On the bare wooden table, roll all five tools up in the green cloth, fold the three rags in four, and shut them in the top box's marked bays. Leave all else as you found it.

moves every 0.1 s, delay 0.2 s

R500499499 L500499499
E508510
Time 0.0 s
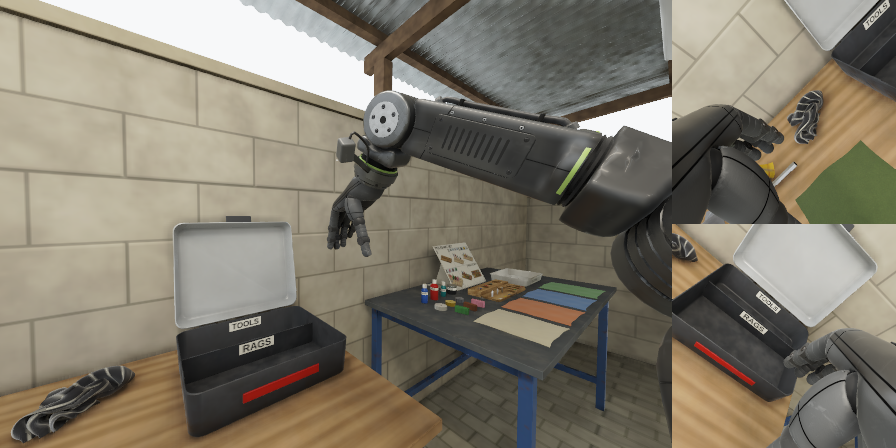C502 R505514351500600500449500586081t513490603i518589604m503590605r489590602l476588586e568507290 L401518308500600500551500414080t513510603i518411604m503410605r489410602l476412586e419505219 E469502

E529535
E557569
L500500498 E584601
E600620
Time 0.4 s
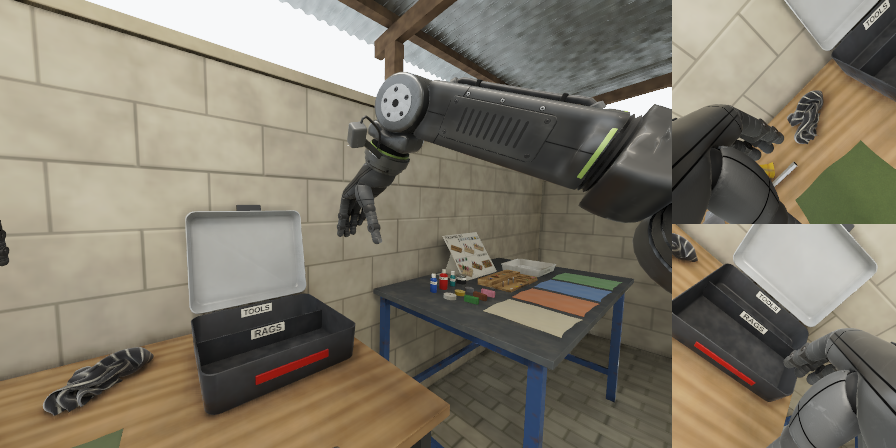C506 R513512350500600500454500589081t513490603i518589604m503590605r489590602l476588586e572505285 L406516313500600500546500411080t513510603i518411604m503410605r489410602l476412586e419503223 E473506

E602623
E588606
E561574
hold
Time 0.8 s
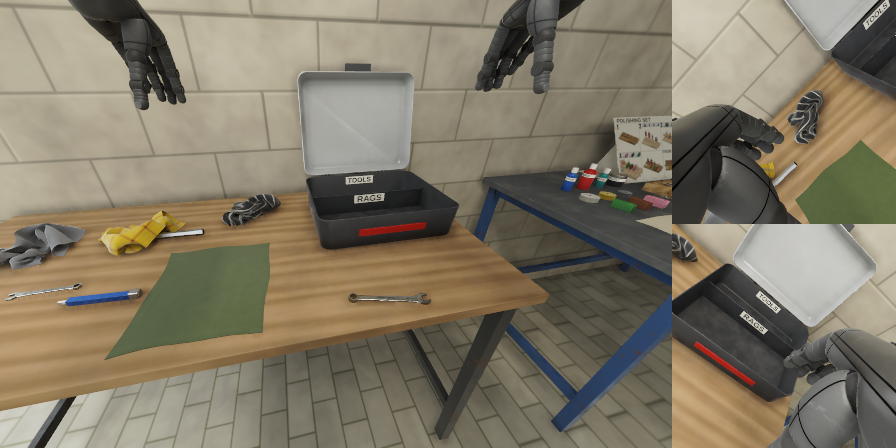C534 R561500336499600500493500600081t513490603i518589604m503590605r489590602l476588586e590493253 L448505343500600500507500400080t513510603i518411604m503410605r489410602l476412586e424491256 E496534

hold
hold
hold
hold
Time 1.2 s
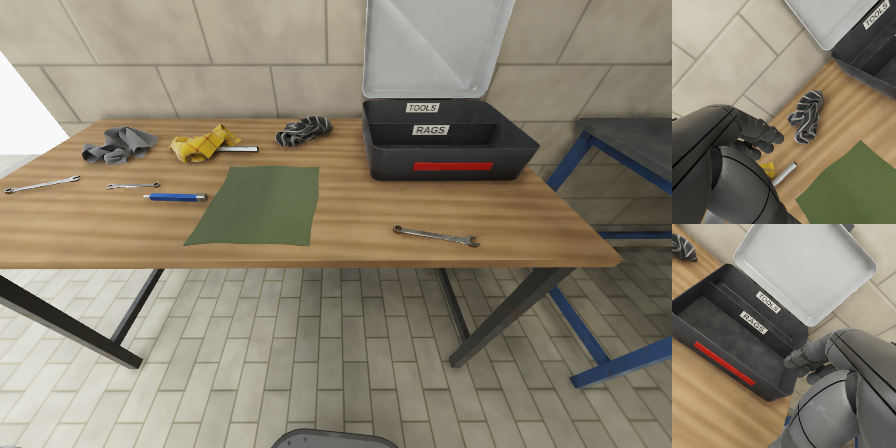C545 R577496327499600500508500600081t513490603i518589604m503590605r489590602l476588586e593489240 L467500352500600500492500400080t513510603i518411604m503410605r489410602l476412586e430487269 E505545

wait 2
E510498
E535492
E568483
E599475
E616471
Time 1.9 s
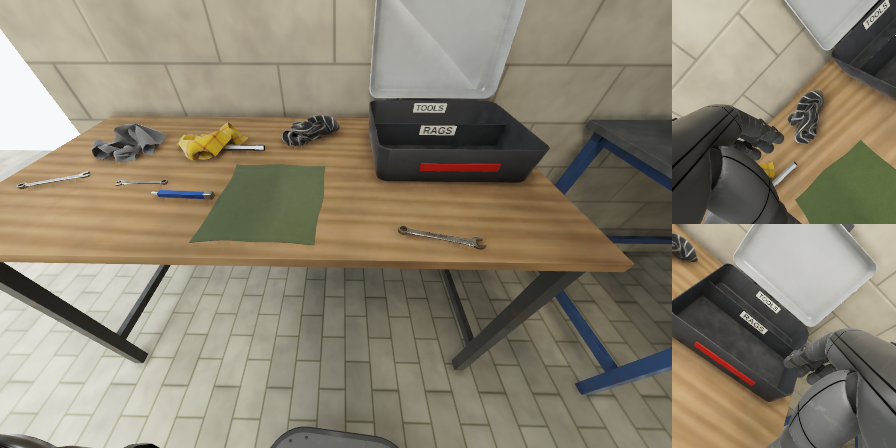C545 R581496323499600500513500599081t513490603i518589604m503590605r489590602l476588586e593489236 L473500353500600500487500401080t513510603i518411604m503410605r489410602l476412586e432487272 E507544

E615471
E596476
E562485
hold
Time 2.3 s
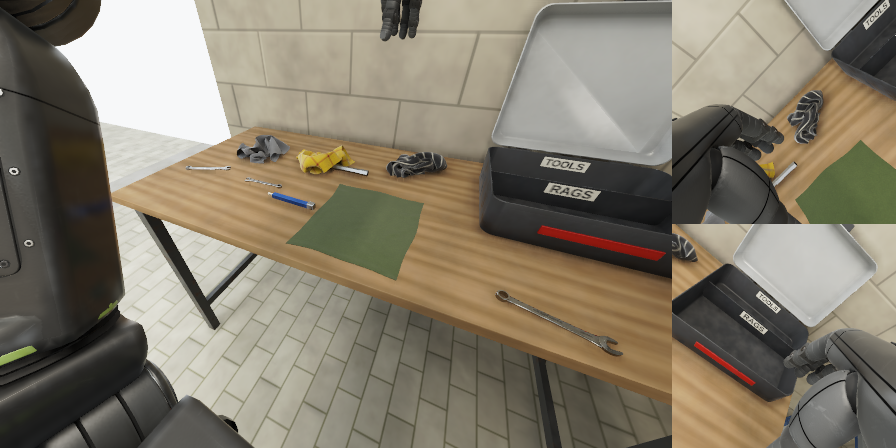C538 R614499279500600500554500584081t513490603i518589604m503590605r489590602l476588586e588491195 L529503352500600500446500416080t513510603i518411604m503410605r489410602l476412586e457489296 E533538

hold
hold
hold
hold
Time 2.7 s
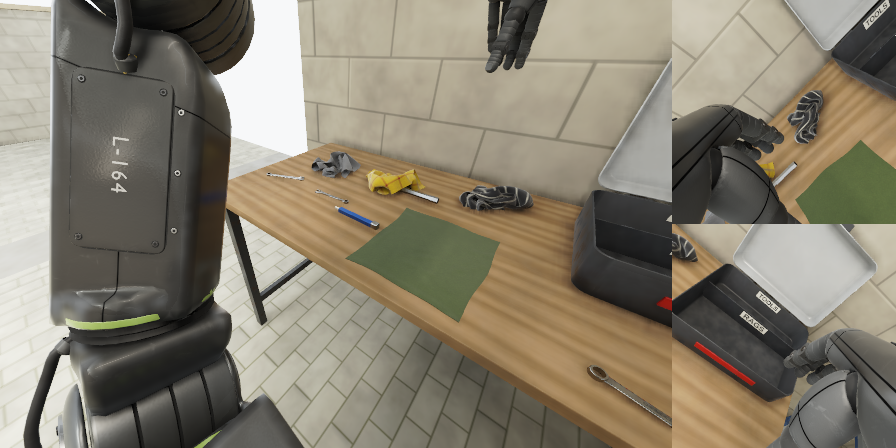C535 R623500253500600500571500571081t513490603i518589604m503590605r489590602l476588586e579493177 L555504343500600500430500429080t513510603i518411604m503410605r489410602l476412586e473490303 E545535

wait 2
R498497499 L499497499
R498493499e500494500 L499493499e501494500
R499487499e500487500 L499487499e501487500
R499480499e501480500 L499481499e500480501
R499475499e501475501 L499475499e501476501
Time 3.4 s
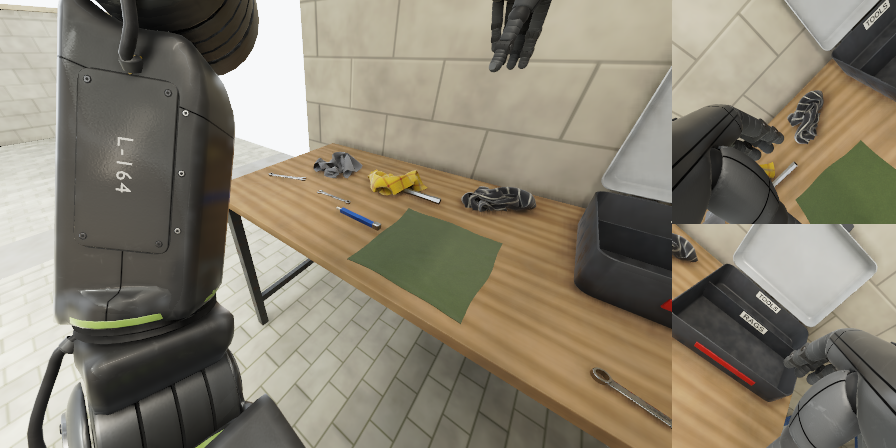C535 R623499252500600500571500571081t513490603i518589604m503590605r489590602l476588586e579493176 L555504342500600500429500429080t513510603i518411604m503410605r489410602l476412586e474490303 E545535

R499469499e500472503 L499469500e503473500
R499465500e500470505 L499465500e505472500
R499467500e500470504 L499467500e503472500
R499469500e500471502 L499469499e502472500
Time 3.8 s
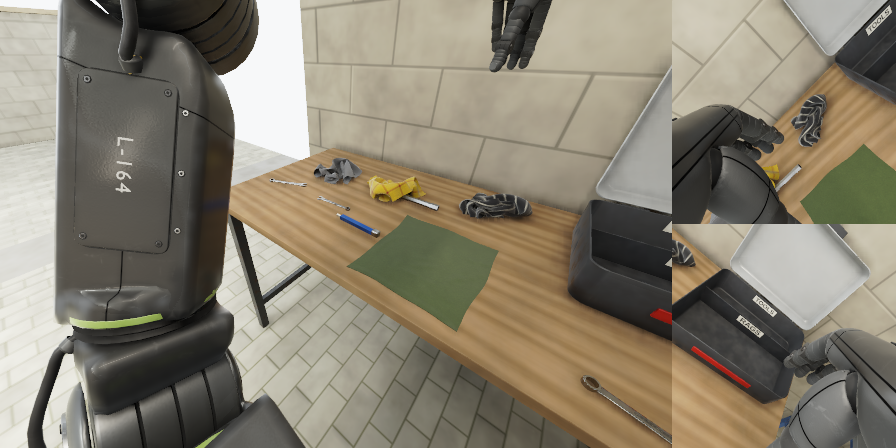C535 R623499252500600500571500571081t513490603i518589604m503590605r489590602l476588586e579493176 L555503342500600500429500429080t513510603i518411604m503410605r489410602l476412586e474490303 E545535

R498471499e501472501 L498471499e501472500
R498471499e501472501 L498471499e501472500
R499471499e501472501 L498471499e501472501
R499472499e501472501 L499472500e501472501
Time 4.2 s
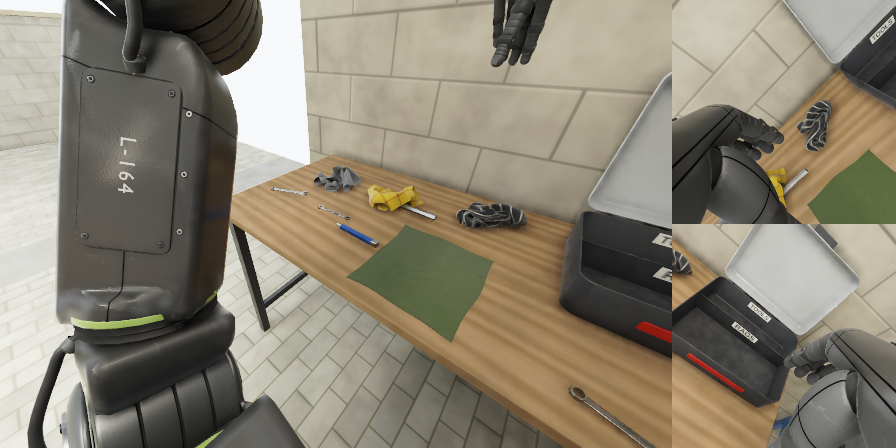C535 R623498252500600500571500571081t513490603i518589604m503590605r489590602l476588586e579492177 L555502342500600500429500429080t513510603i518411604m503410605r489410602l476412586e474490303 E545535

R499471500e501472501 L499471500e501472501
R499471500e500471501 L499471500e501472501
R499470499e500471501 L499470499e501472500
R498472499e500472500 L499472499e501472500
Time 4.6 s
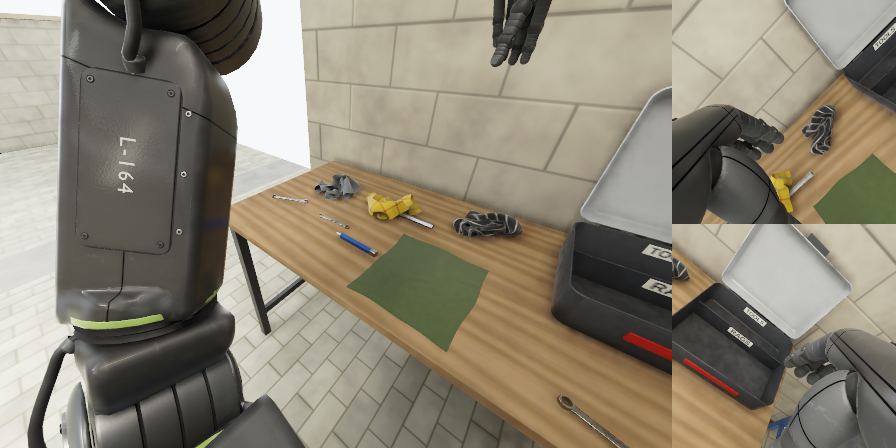C535 R623498252500600500571500571081t513490603i518589604m503590605r489590602l476588586e579492177 L555502343500600500429500429080t513510603i518411604m503410605r489410602l476412586e474490303 E545535

R498472499e501472501 L499472499e501472500
R499472499e501472501 L498472499e501472501
R499470499e501472502 L498471499e501472501
R499471500e501472501 L498472500e501472501
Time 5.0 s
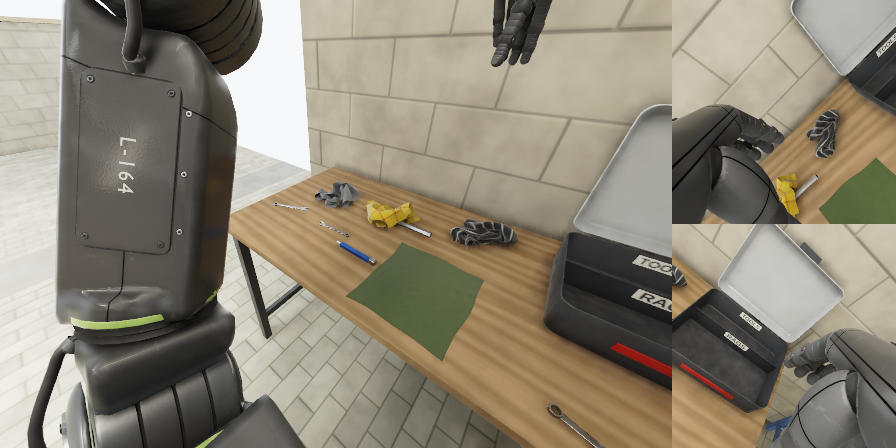C535 R623498252500600500571500571081t513490603i518589604m503590605r489590602l476588586e579492177 L555502342500600500429500429080t513510603i518411604m503410605r489410602l476412586e474490303 E545535

R498471500e501472501 L499471500e501472501
R498471499e501471501 L499471499e501472501
R499471499e500471501 L499470499e502472500
R499472499e500472501 L499472499e501472500
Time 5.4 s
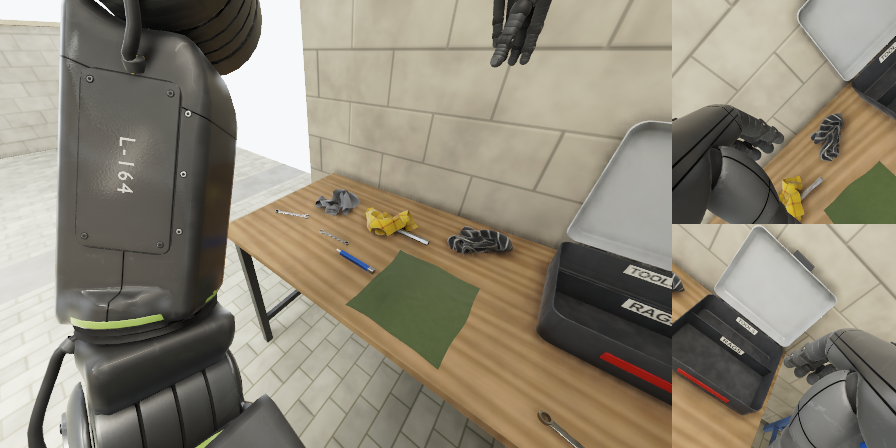C535 R623498252500600500571500571081t513490603i518589604m503590605r489590602l476588586e579492177 L555503342500600500429500429080t513510603i518411604m503410605r489410602l476412586e474490303 E545535

R499476499e501473499 L498475499e499472501
R498481499e502477497 L498481499e497476501
R498488499e501484498 L498488500e498484501
Re501492500
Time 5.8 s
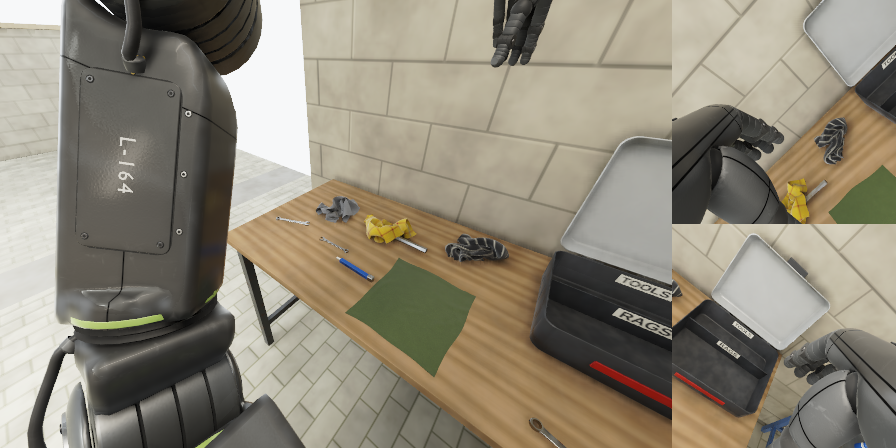C535 R623499252500600500571500571081t513490603i518589604m503590605r489590602l476588586e579492177 L555503342500600500429500429080t513510603i518411604m503410605r489410602l476412586e474490303 E545535

hold
R499498500
hold
hold
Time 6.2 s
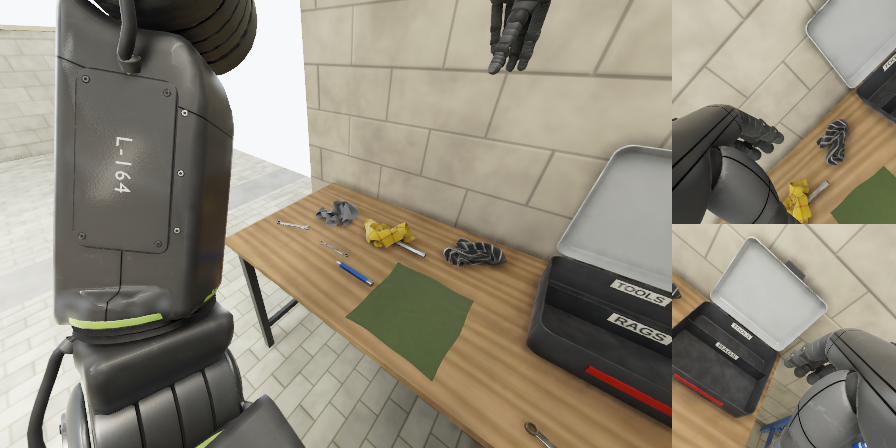C535 R623500252500600500571500571081t513490603i518589604m503590605r489590602l476588586e579493176 L555504343500600500429500429080t513510603i518411604m503410605r489410602l476412586e473490303 E545535

hold
hold
B504505501
L499499499 B512515504
B520526506
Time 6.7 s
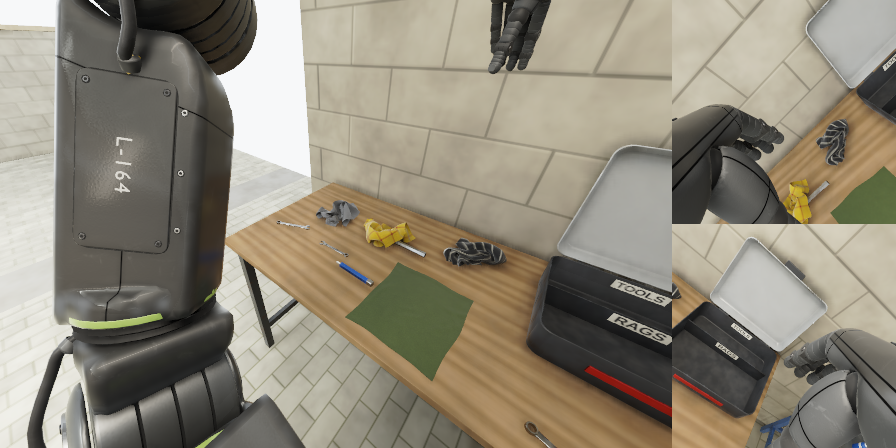C535 R623500252500600500571500571081t513490603i518589604m503590605r489590602l476588586e579493176 L555504343500600500429500429080t513510603i518411604m503410605r489410602l476412586e473490303 E545535

B527535509
B533542511
B537547512
B539550512
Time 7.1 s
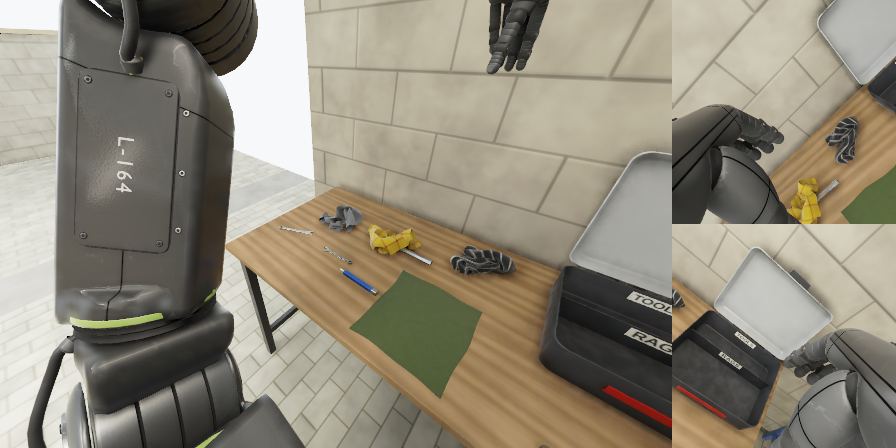C535 R622500253500600501571500571081t513490603i518589604m503590605r489590602l476588586e578493179 L555504343500600500429500429080t513510603i518411604m503410605r489410602l476412586e473491306 E545535

B540551513
B538549512
B534544511
B529538510
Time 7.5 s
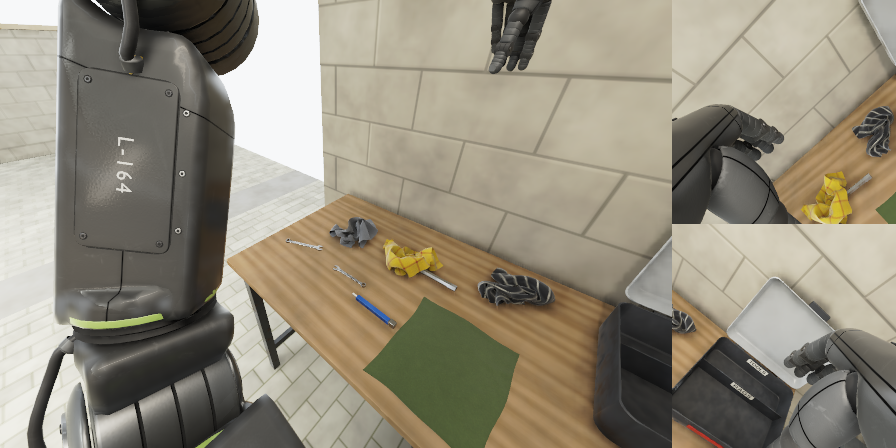C535 R623500252500600500571500571081t513490603i518589604m503590605r489590602l476588586e579493176 L555504342500600500429500429080t513510603i518411604m503410605r489410602l476412586e473490303 E545535

B524530508
B516520505
B507509502
hold
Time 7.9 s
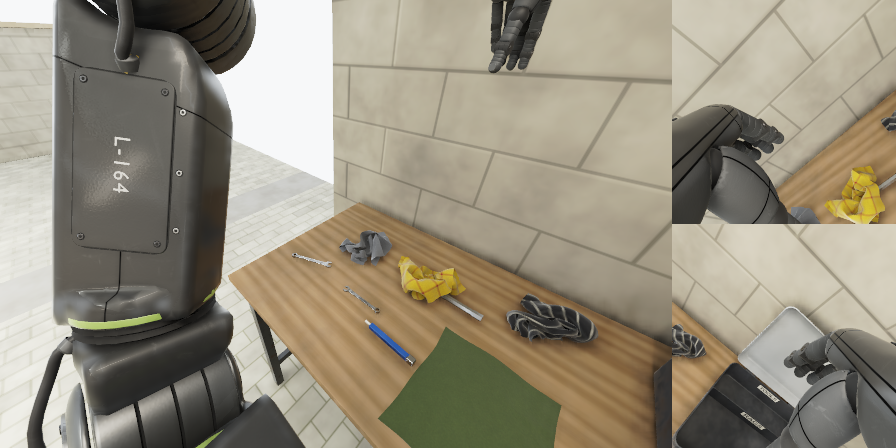C536 R622500252500600500571500571081t513490603i518589604m503590605r489590602l476588586e579493174 L555504342500600499429499429080t513510603i518411604m503410605r489410602l476412586e473490301 E545535

hold
hold
hold
hold
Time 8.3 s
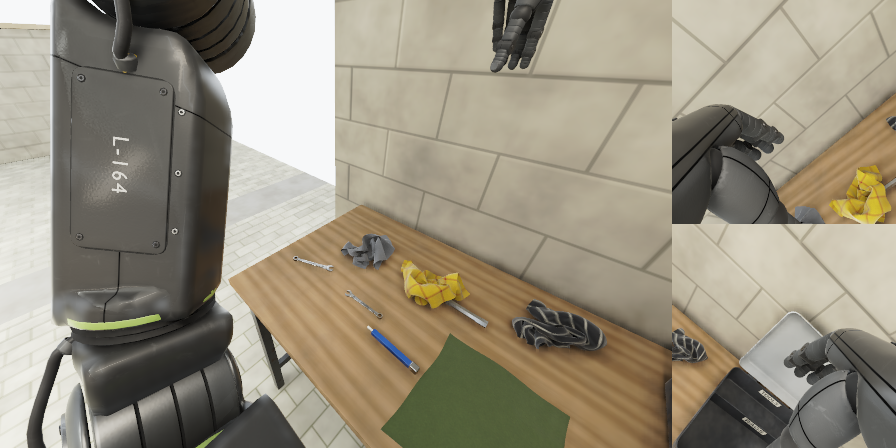C535 R623500252500600501571500571081t513490603i518589604m503590605r489590602l476588586e579493176 L555504342500600500429500429080t513510603i518411604m503410605r489410602l476412586e473490303 E545535

hold
hold
hold
hold
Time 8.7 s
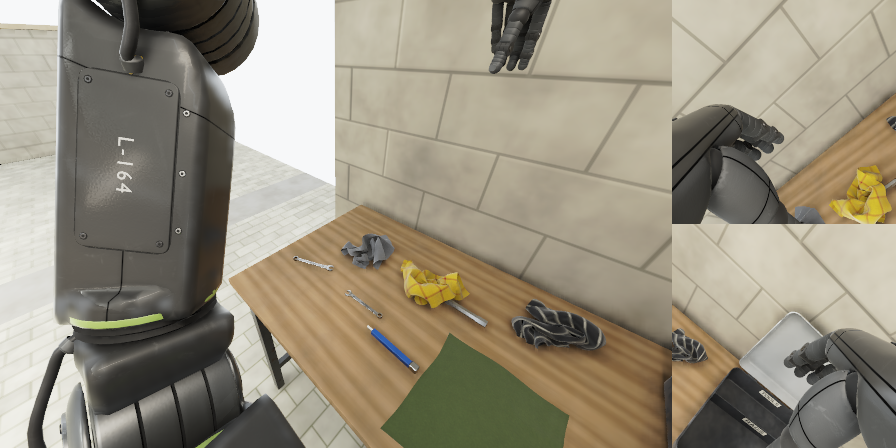C535 R623500253500600500571500571081t513490603i518589604m503590605r489590602l476588586e579493176 L555504343500600499429499429080t513510603i518411604m503410605r489410602l476412586e473490303 E545535

hold
hold
hold
hold
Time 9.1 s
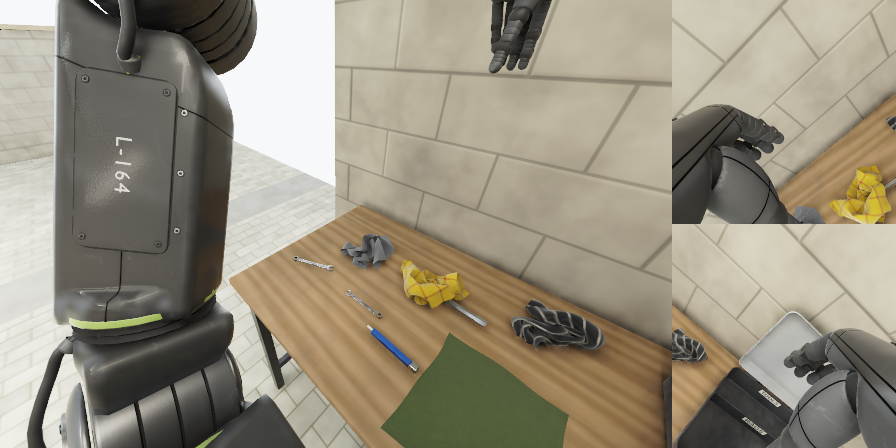C535 R623500252500600501571500571081t513490603i518589604m503590605r489590602l476588586e579493176 L555504342500600500429500429080t513510603i518411604m503410605r489410602l476412586e473490304 E545535

E495502
E474509
E442521
E408534
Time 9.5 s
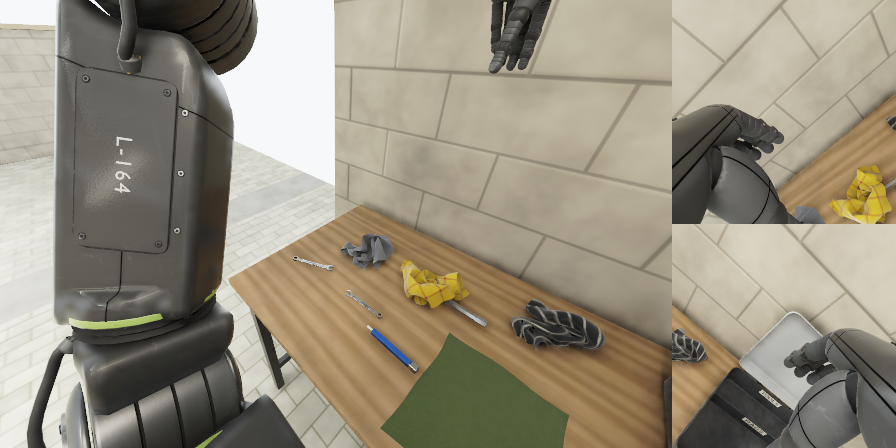C535 R623500253500600500571500571081t513490603i518589604m503590605r489590602l476588586e579493176 L555504343500600500430500429080t513510603i518411604m503410605r489410602l476412586e473490303 E545535

E383544
E374548
E383545
E408535
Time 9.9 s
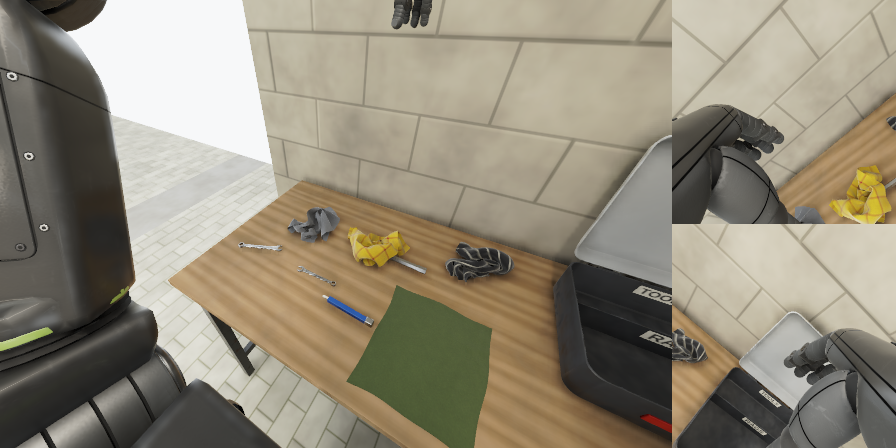C542 R608497291500600500545500589081t513490603i518589604m503590605r489590602l476588586e591490204 L516501355500600500455500411080t513510603i518411604m503410605r489410602l476412586e451488292 E527542

E444521
hold
hold
hold
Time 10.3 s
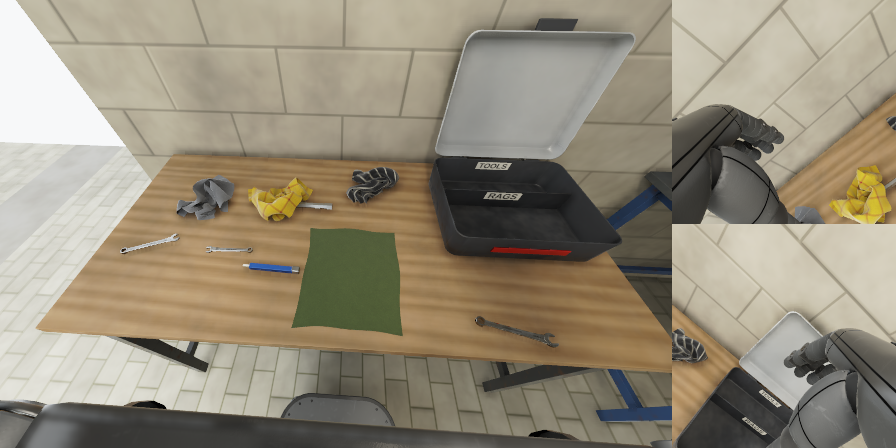C552 R572493332499600500504500600081t513490603i518589604m503590605r489590602l476588586e592486246 L461498351500600500497500400080t513510603i518411604m503410605r489410602l476412586e428484267 E502551

hold
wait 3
R502504500499500500500
R508516503497501500500
R517534506494501500500e516513509
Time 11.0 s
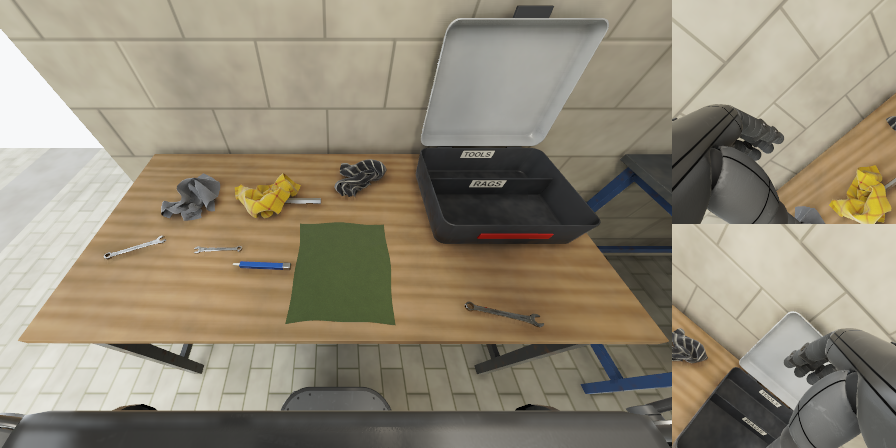C552 R569493334499600500500500600081t513490603i518589604m503590605r489590602l476588586e591486249 L457497350500600500500500400080t513510603i518411604m503410605r489410602l476412586e427484265 E500552

R526555509490502499500e526521513
R534577509486502499500e535531517
R540597506483501499500e542541518
R541616499480500499500e547552516
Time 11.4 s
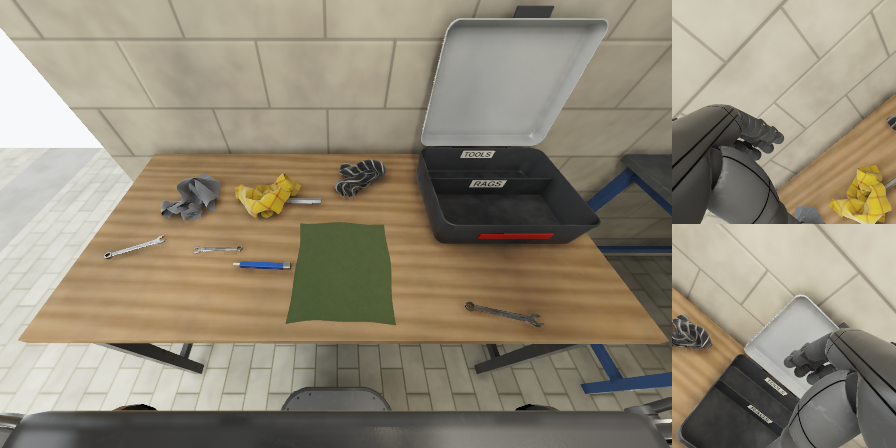C552 R574505337500600493502507600081t513490603i518589604m503590605r489590602l476588586e596489251 L457497350500600500500500400080t513510603i518411604m503410605r489410602l476412586e427484265 E500552

R540630489480499499500e550563512
R536637478481498499500e550573505
R531636467484496500500e549581494
R526627460490496501500e544587482
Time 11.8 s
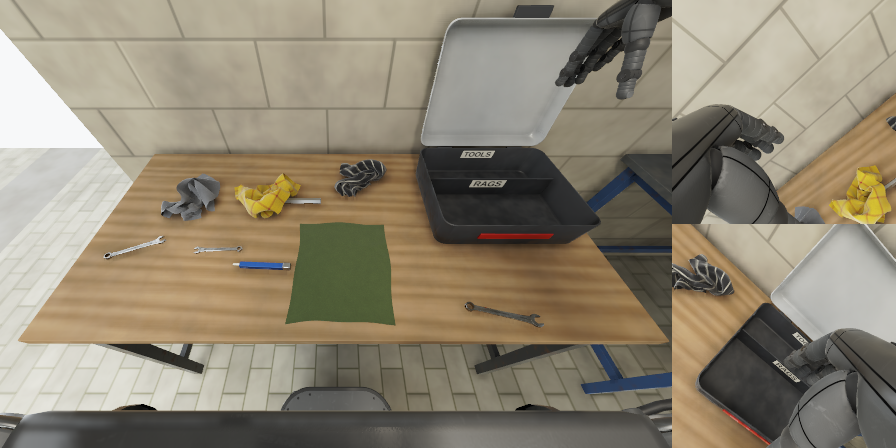C552 R587542336501596471502529596081t513490603i518589604m503590605r489590602l476588586e610504256 L457497350500600500500500400080t513510603i518411604m503410605r489410602l476412586e427484264 E500552

R523614457496497503500e537591469
R520600458503499503500
R517587461508501503500
R513576463512503503500e505589444
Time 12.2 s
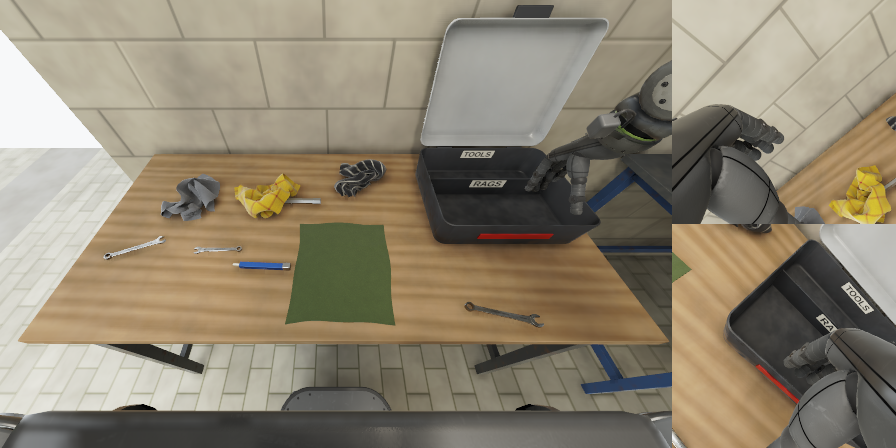C552 R596583324501592461498539592081t513490603i518589604m503590605r489590602l476588586e625532251 L457497350500600500500500400080t513510603i518411604m503410605r489410602l476412586e427484264 E500552

R509567464514504502500
R506558464514506501500
R503550464514508500500e474571437
R500541465514510499500e466563440
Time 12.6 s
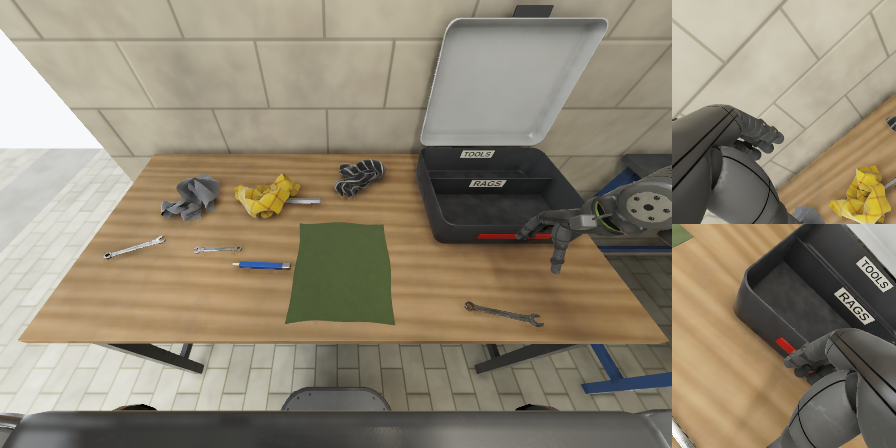C552 R601608313497596473499527596081t513490603i518589604m503590605r489590602l476588586e629562234 L457497350500600500500500400080t513510603i518411604m503410605r489410602l476412586e427484265 E500552

R498534467513511498500e461556444
R497526470511511497500e459547450
R497520473510511496500e460537457
R498514476508510496500e462529464
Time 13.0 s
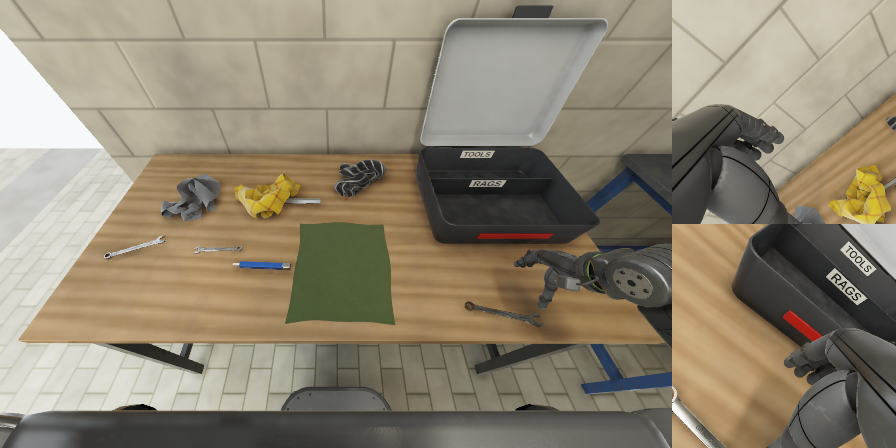C552 R601622303496599489510512599081t513490603i518589604m503590605r489590602l476588586e620583214 L457497350500600500500500400080t513510603i518411604m503410605r489410602l476412586e427484265 E500552

R498510480506508497500e467522471
R499506484504506497500e474516478
R499503489503505498500
R499501493
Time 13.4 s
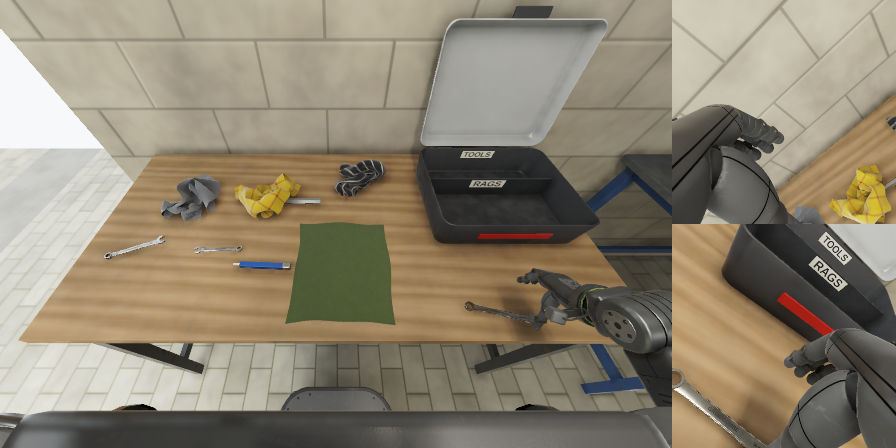C552 R601627296498600498520502598081t513490603i518589604m503590605r489590602l476588586e607594201 L457498350500600500500500400080t513510603i518411604m503410605r489410602l476412586e427484265 E500552

hold
R499500498
hold
hold
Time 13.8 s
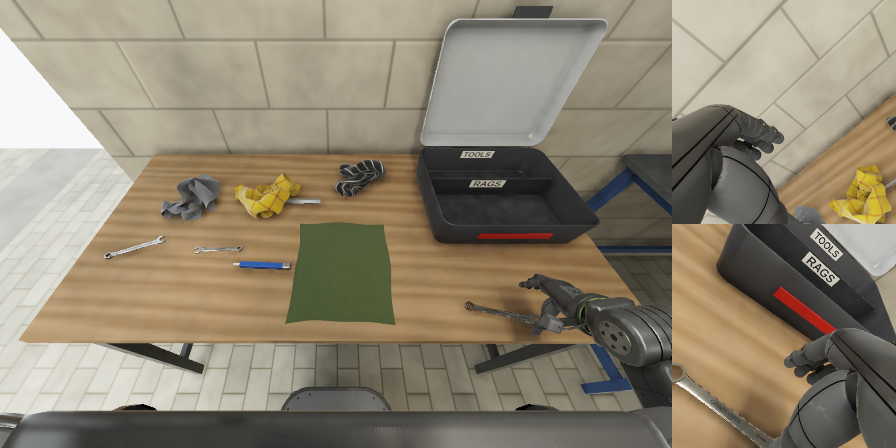C552 R601628294500600500524500597081t513490603i518589604m503590605r489590602l476588586e603597197 L457498351500600500500500400080t513510603i518411604m503410605r489410602l476412586e427484265 E500552

hold
hold
hold
R499499499
R499498498
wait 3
L498510497t500499500i500501500m500501500r500501500
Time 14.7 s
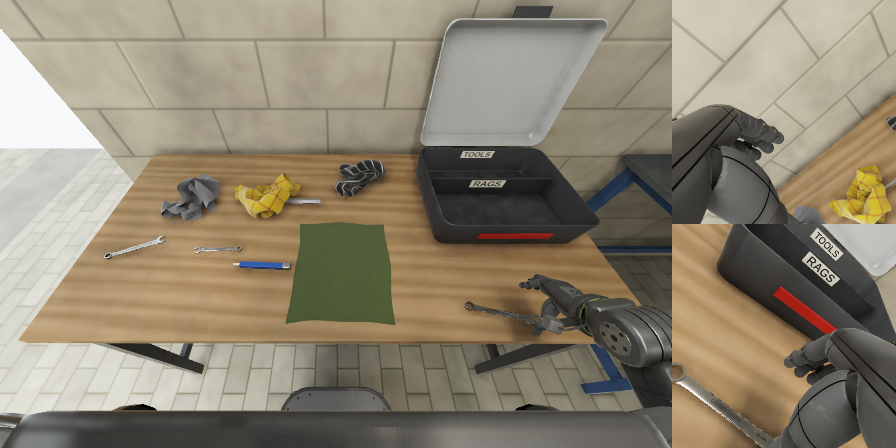C552 R601628294500600500524500597081t513490603i518589604m503590605r489590602l476588586e603597197 L457498350500600500500500400080t513510603i518411604m503410605r489410602l476412586e427484265 E500552

L498523495t500498501i500502501m500502500r500503500l500502501e480506498
L496541492t500494502i500503501r500502500e465513498
L495554490500501500500t500498501m500503500r500503500l500502501e455521502
L494563488e452526504
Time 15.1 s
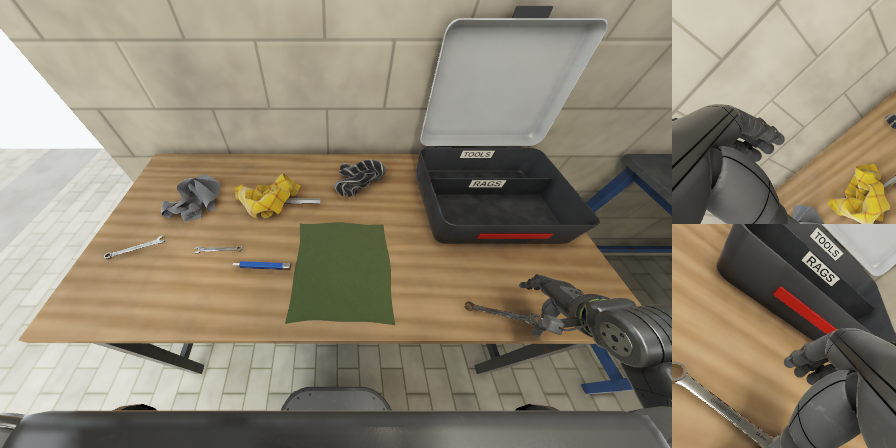C552 R601628293500600500524500597081t513490603i518589604m503590605r489590602l476588586e602597197 L457502350500600500500500400080t513509604i518412605m503412605r490412602l476413586e425484264 E500552

L495566487t500499500i500502500m500502500r500502500l500499500e454530506
L496567487t500497501i500501500r500502500l500502501e458533508
R500500499 L496567487500501499500t500490502i500504501m500502500r500503500l500503502e463532507
L496567487t500498500i500502500m500503500l500501501e467534509
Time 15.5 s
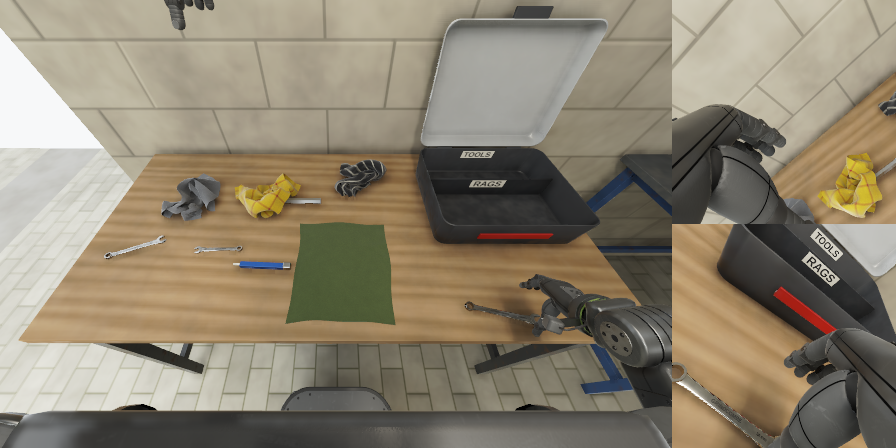C552 R601627293500600500524500597081t513490603i518589604m503590605r489590602l476588586e603597197 L456522347500600500500500400079t513507604i518416605m503414605r490414602l476414587e411491265 E500552

L496568487500501500500t500497500i500504500r500503500l500501501
L496568487500501500500t500489501i500508501m500505500e474533509
L496568487t500500499i500502499r500503500l500503501e477533509
L496568487t500498500i500501500m500502500l500502501e480533510
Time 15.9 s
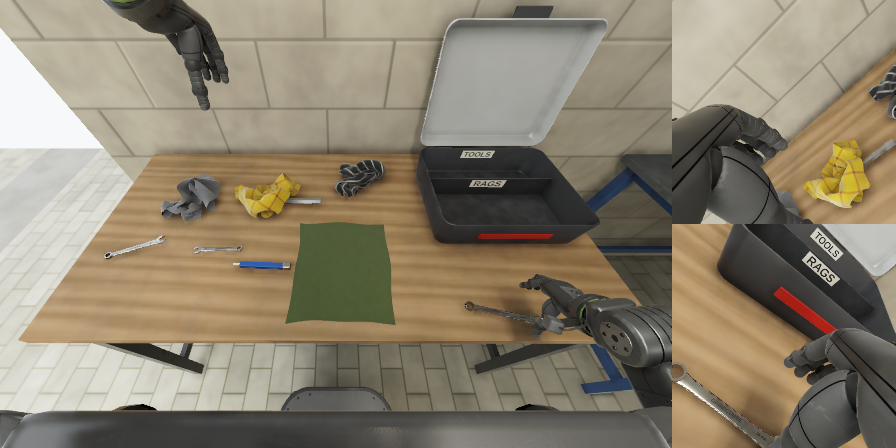C552 R601627293500600500524500597081t513490603i518589604m503590605r489590602l476588586e603597197 L454544343500600500499500400069t513501605i518420606m503417605r490418602l477418589e399502268 E500552

L496568487500501500500t500492500i500504500m500503500r500504500l500502501e481536510
L496568487t500501499i500501500e483537511
L496568487t500499500i500502500r500503500l500503501e482542511
L496568488500501499500t500507499i500498499m500502500r500502500l500501501e487539511
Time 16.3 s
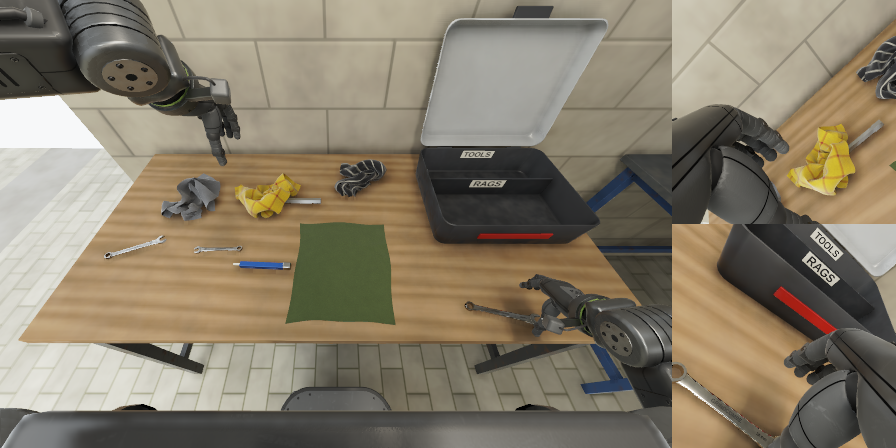C552 R601627293500600500524500597081t513490603i518589604m503590605r489590602l476588586e603597197 L453566339500600500498500400057t513493606i518424606m503421605r490422602l477420590e392512271 E500552

L496568488t500502499m500501500r500503500l500503501e488540510
L496568487t500494500i500502500m500502500e490542509
L496568487500501500500t500501499i500502500m500502500r500502500e490544508
L496568487t500498500i500504500m500504500r500502500l500501500e495541509
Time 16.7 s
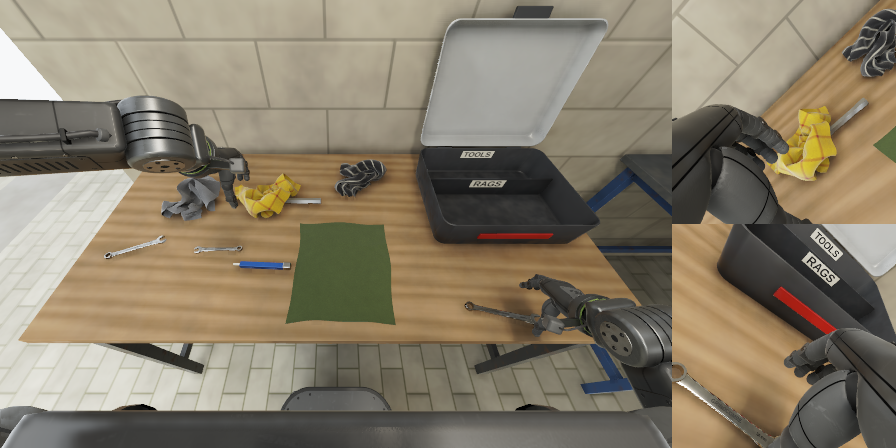C552 R601628293500600500524500597081t513490603i518589604m503590605r489590602l476588586e603597197 L452588336500600500497500400061t513497605i518423605m504423605r490425602l477424591e388525274 E500552

L496568487500501500500t500494500i500504500m500503500r500504500l500501500e495540507
L496568487500501500500t500499500i500502500r500502500l500500499e498540507
L496566487t500498500i500502500m500501500r500503500l499500499e497543504
L496556489t500490499i500507500m500504500l499499499e499538503
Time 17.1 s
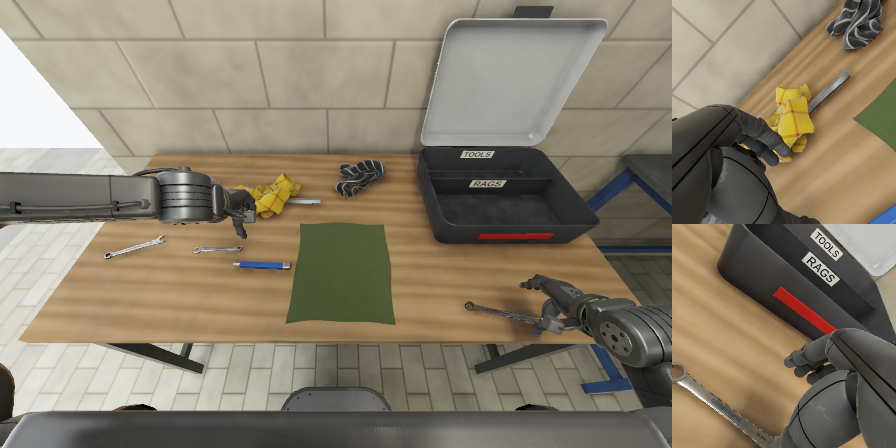C552 R601628293500600500524500597081t513490603i518589604m503590605r489590602l476588586e603597197 L451610332500600500496500400052t513492605i517428605m504427605r490428602l478429593e386539277 E500552

L497544491t500500499i500501500m500501500l499498499
L498526495t500491499i500505500m500504500l499497498
L499513497t500504500i500498500m500501500
L500504498
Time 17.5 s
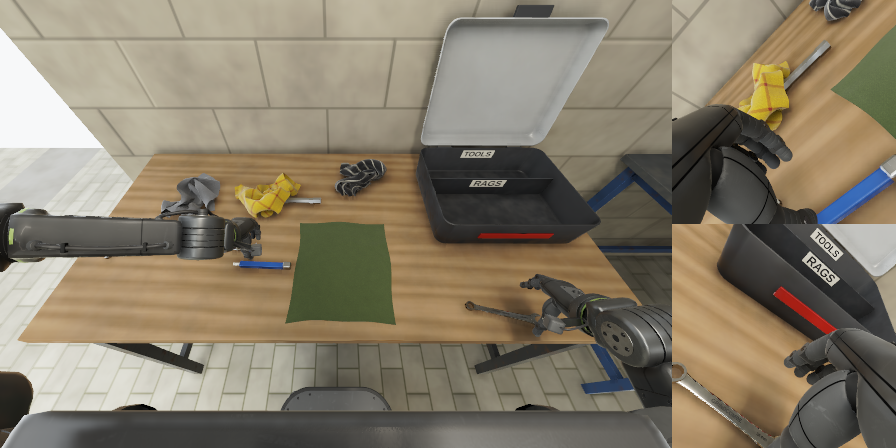C552 R601627293500600500524500597081t513490603i518589604m503590605r489590602l476588586e603597197 L450628329500600500496500400045t513488604i517432605m504429605r490430602l478431593e385551279 E500552

hold
hold
hold
L500499499500501500500
L500500499l499497499
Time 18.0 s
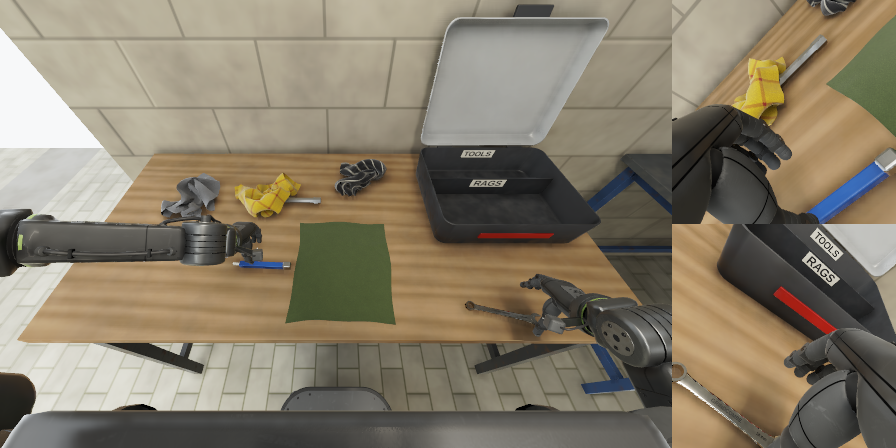C552 R601627293500600500524500597081t513490603i518589604m503590605r489590602l476588586e603597197 L450630329500600500496500400047t513490604i518431605m504431605r490430602l477431593e385553279 E500552

L500505499
L500512500t500499500r500501500l500496498
L501522500500499500500i500501500m500501500l500498499
L502531500i501500500m499500500r500501500l499496498
L503536500t500494500i500503500m500501500l499499499
